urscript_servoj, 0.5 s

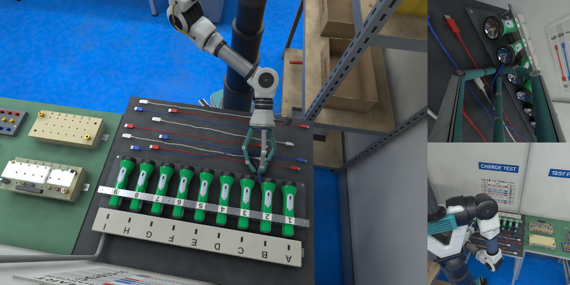R joints -15 6 -28 92 -62 -54 143, 492 -192 817, 76 -38 -53, -14 -89 43, 16, tips 0 -15 199, 13 7 198, -12 7 198. Torso joints 519. Base. Camera 668 -429 1594, -39 16 -91, 40 92 0
servoj([-0.2560, 0.0980, -0.4962, 1.6133, -1.0788, -0.9510, 2.4874])
rq_move(232)
set_thumb([0.000, -0.015, 0.199])
set_index([0.013, 0.007, 0.198])
set_middle([-0.012, 0.007, 0.198])
set_torso([0.519])
set_base([0.000, 0.000, 0.0000])

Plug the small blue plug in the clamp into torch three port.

servoj([-0.2566, 0.1127, -0.4967, 1.6001, -1.0822, -0.9208, 2.5018])
rq_move(239)
set_thumb([0.000, -0.011, 0.200])
set_index([0.010, 0.005, 0.200])
set_middle([-0.009, 0.006, 0.200])
set_base([0.000, 0.000, 0.0002])
